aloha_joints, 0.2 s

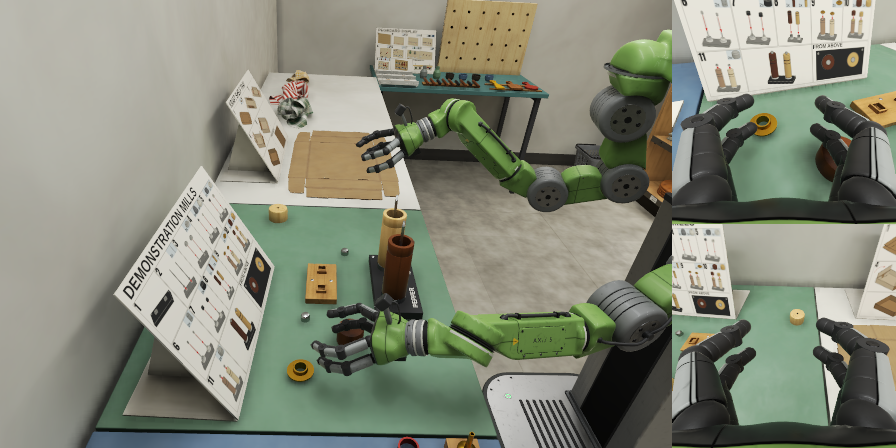R joints 15 -19 76 72 42 -81 96, 660 -276 1015, 89 7 -44, 8 -100 0, 71, tips 18 -44 146, 18 43 146, -18 43 147, -18 -43 147. L joints 14 -1 56 44 62 -49 51, 757 230 874, 90 -31 -32, -32 -95 0, 66, tips 18 41 147, 18 -41 146, -18 -41 146, -18 41 146. Torso joints 594. Base. Camera 787 821 1480, -4 -85 -52, -100 2 5
[0.237, -0.016, 0.978, 0.763, 1.084, -0.854, 0.882, 0.52, 0.018, 0.041, 0.147, 0.018, -0.041, 0.146, -0.018, -0.041, 0.146, -0.018, 0.041, 0.146, 0.268, -0.325, 1.329, 1.257, 0.741, -1.408, 1.680, 0.56, 0.018, -0.044, 0.146, 0.018, 0.043, 0.146, -0.018, 0.043, 0.147, -0.018, -0.043, 0.147, 0.594, 0.000, 0.000, 0.000]

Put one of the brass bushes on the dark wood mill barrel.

[0.260, 0.103, 0.810, 0.735, 1.216, -0.731, 0.689, 0.53, 0.018, 0.041, 0.147, 0.018, -0.041, 0.146, -0.018, -0.041, 0.146, -0.018, 0.041, 0.146, 0.269, -0.327, 1.330, 1.259, 0.742, -1.408, 1.680, 0.57, 0.018, -0.044, 0.146, 0.018, 0.044, 0.146, -0.018, 0.044, 0.147, -0.018, -0.043, 0.146, 0.594, 0.000, 0.000, 0.000]
